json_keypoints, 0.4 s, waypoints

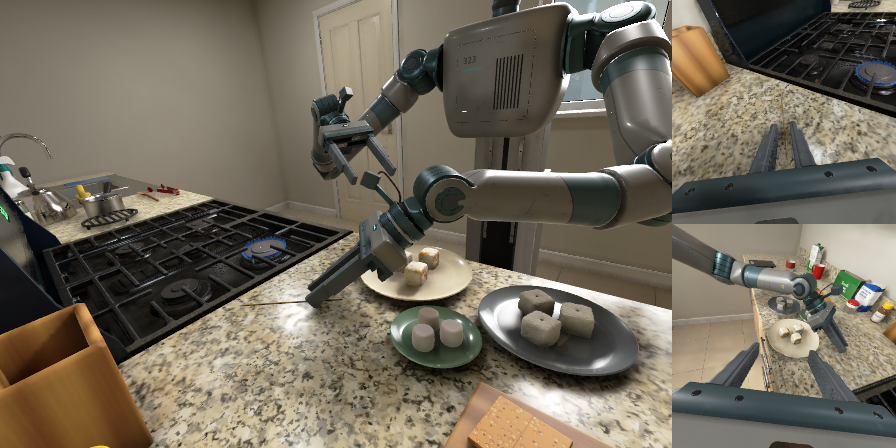R 526 -117 157, 32 77 -55, 93 -38 0, 90. L 796 -48 18, 51 -61 -60, -77 -64 0, 22. Camera 1071 296 308, -66 -66 -36, -67 73 -11
{"right": {"points": [488.0, -209.8, 222.4, 474.9, -96.1, 156.6, 576.8, -137.7, 156.5]}, "left": {"points": [734.3, 25.6, 89.9, 780.0, -61.2, 17.7, 811.9, -34.4, 17.7]}}

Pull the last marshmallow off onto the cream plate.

{"right": {"points": [487.9, -209.9, 222.4, 474.9, -96.2, 156.5, 576.8, -137.9, 156.4]}, "left": {"points": [729.3, 31.9, 114.0, 769.9, -59.1, 41.9, 811.8, -23.9, 41.8]}}
